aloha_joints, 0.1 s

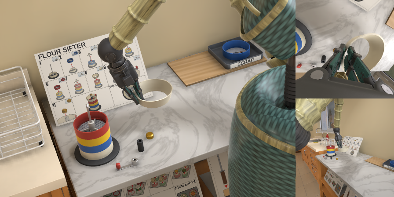R joints 139 11 18 104 -40 -58 71, 703 -207 159, -16 -25 -95, -53 -80 30, 10. Torso joints 627. Camera -258 927 1208, 51 -63 -58, -82 -56 -11
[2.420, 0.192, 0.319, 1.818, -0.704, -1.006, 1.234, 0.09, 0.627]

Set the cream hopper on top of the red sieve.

[2.423, 0.156, 0.372, 1.747, -0.655, -1.085, 1.229, 0.00, 0.629]
